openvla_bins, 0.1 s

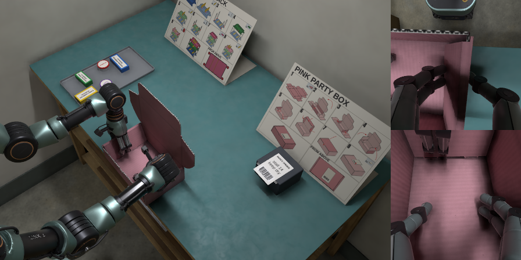R -168 136 1430, -33 9 94, 78 -54 32, 77, tips 0 -48 146, 12 47 147, -12 46 147. L -276 63 1477, -3 73 68, -63 -54 56, 30, tips 0 24 144, 12 -22 145, -12 -23 145. Base. Camera 1231, 0 -62 -79

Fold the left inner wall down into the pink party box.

128 128 128 128 128 128 148 128 128 128 128 128 128 128 128 128 127 128 129 129 124 132 18 128 127 127 128 130 127 128 130 128 128 128 128
